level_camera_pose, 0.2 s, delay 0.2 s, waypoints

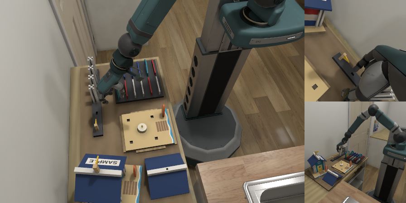R -140 731 502, 12 99 2, -92 12 -37, 29, tips 15 17 125, 15 78 125, 6 44 75. Base. Camera 1741, 0 83 56, 100 -1 0
R465683376512599502408512463029t500500500i500500500m500500500 B500500500

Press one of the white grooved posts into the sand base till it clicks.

R455682383514599500405514471027i500496500
